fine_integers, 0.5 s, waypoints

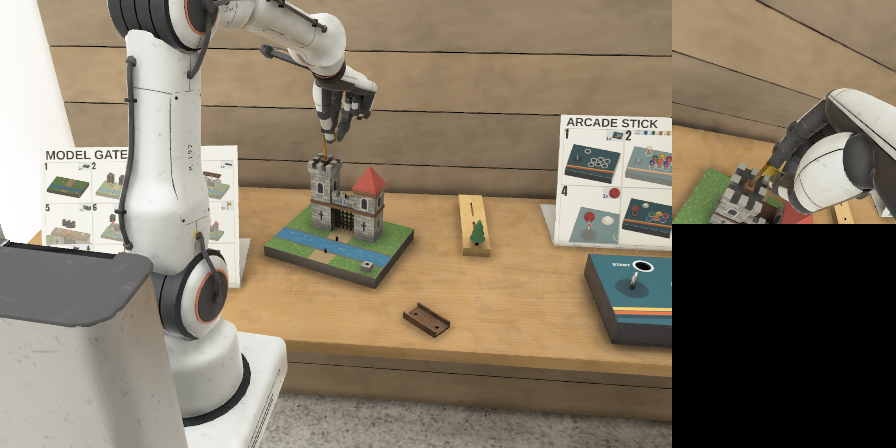R 673 -82 271, 11 11 -99, 96 -29 7, 0, tips 21 56 176, 33 75 177, 9 75 177, -14 61 80, -31 59 72. Base. Camera -521 -351 794, 83 18 -53, 21 -98 -1
67287,-8245,27115,-24927,-18641,-2358,0,2103,5624,17565,3320,7479,17740,880,7455,17739,-1429,6115,7981,-3103,5919,7221,0,0,0

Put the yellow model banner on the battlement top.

67257,-8303,26516,-24925,-18632,-2362,0,2118,6820,17166,3207,6965,17541,795,6884,17483,-1467,6081,7990,-3030,5875,7270,-4,-19,0
